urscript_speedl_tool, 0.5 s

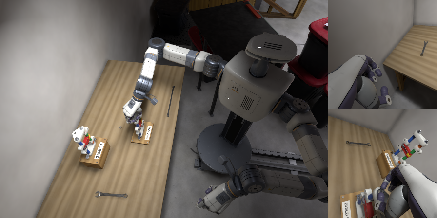R -193 962 576, 2 100 -6, -77 -2 -64, 3, tips 18 33 107, 19 56 109, 7 45 74, -10 41 67, -22 40 60. L 118 878 174, -28 93 23, 71 4 71, 14, tips 17 -26 107, 17 -68 108, 6 -43 74, -10 -40 66, -22 -39 60. Base. Camera 1157, -3 83 56, 100 4 0

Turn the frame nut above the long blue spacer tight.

speedl(in_tool([0.000, 0.000, 0.000, 0.00, 0.00, 0.00]), a=5) # right
rq_move(229) # right
set_thumb([-0.001, -0.011, 0.002]) # right
set_index([-0.001, 0.015, 0.002]) # right
set_middle([0.000, 0.000, 0.000]) # right
set_ring([0.000, 0.000, 0.000]) # right
set_little([0.000, 0.000, 0.000]) # right
speedl(in_tool([0.000, 0.000, 0.000, 0.00, 0.00, 0.00]), a=5) # left
rq_move(218) # left
set_thumb([0.000, 0.000, 0.000]) # left
set_index([0.000, 0.000, 0.000]) # left
set_middle([0.000, 0.000, 0.000]) # left
set_ring([0.000, 0.000, 0.000]) # left
set_little([0.000, 0.000, 0.000]) # left
set_base([0.000, 0.000, 0.000])
